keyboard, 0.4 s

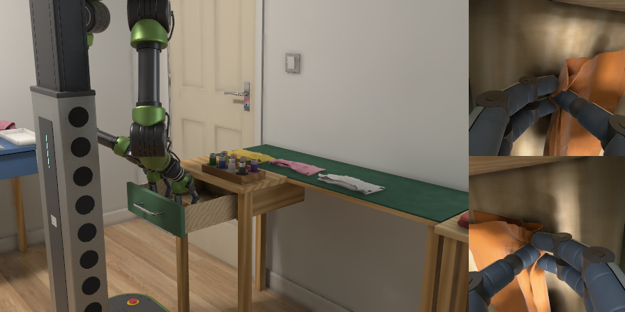R -177 656 1789, 11 99 9, -78 14 -61, 0, tips 0 -16 142, 12 -5 143, -12 -3 143. L -288 656 1922, 11 99 8, 74 -14 65, 0, tips 0 15 143, 12 2 144, -12 4 144. Base. Camera 1337, 0 24 97, 100 0 0

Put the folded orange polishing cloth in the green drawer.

R> a1 s1 k1 j1 z11 thumb 0 -26 14 index 0 38 13 middle 0 36 13 L> a2 r1 s2 k1 j1 z10 thumb 0 29 17 index 0 -36 13 middle 0 -39 14
